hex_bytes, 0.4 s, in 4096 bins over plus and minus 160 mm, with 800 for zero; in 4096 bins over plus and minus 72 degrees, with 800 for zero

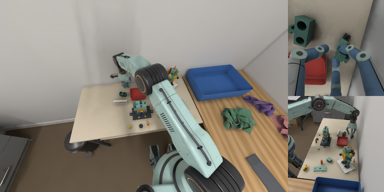R -153 651 521, 0 100 0, 33 0 94, 25, tips 0 -25 147, 16 9 150, -16 9 150. Base. Camera 705, 0 85 53, 100 0 0

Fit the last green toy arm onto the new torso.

7767A86A77FE800774EC3800800800800800800800800800800800800
